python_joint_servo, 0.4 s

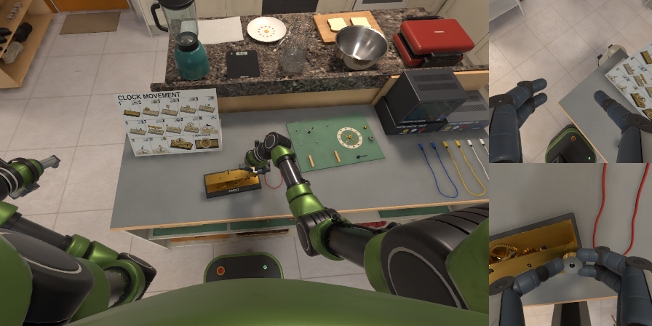R joints -9 11 68 41 -74 92, 514 -80 69, 0 -1 -100, -5 -100 1, 14, tips 0 -16 128, 12 15 129, -12 14 130. L joints 59 3 132 49 -106 91, 388 536 415, 39 38 -84, 70 -71 0, 67, tips 0 43 145, 12 -41 147, -12 -41 147. Torso joints 817. Base. Camera 95 -3 1002, 44 -3 -90, -7 -100 0
right.servo_j([-0.162, 0.189, 1.184, 0.709, -1.286, 1.606])
right.gripper.move(0.014)
right.move_thumb(0.000, -0.016, 0.128)
right.move_index(0.012, 0.015, 0.129)
right.move_middle(-0.012, 0.014, 0.130)
left.servo_j([1.025, 0.055, 2.304, 0.858, -1.853, 1.585])
left.gripper.move(0.067)
left.move_thumb(0.000, 0.043, 0.145)
left.move_index(0.012, -0.041, 0.147)
left.move_middle(-0.012, -0.041, 0.147)
torso.move(0.817)
base.move(0.000, 0.000, 0.000)

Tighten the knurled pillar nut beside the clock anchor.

right.servo_j([-0.212, 0.078, 1.326, 0.542, -0.896, 2.234])
right.gripper.move(0.000)
right.move_thumb(0.000, -0.004, 0.122)
right.move_index(0.012, 0.008, 0.125)
right.move_middle(-0.012, 0.005, 0.125)
left.servo_j([1.024, 0.054, 2.305, 0.857, -1.852, 1.585])
left.gripper.move(0.066)
left.move_thumb(0.000, 0.042, 0.145)
left.move_index(0.012, -0.041, 0.146)
left.move_middle(-0.012, -0.041, 0.146)
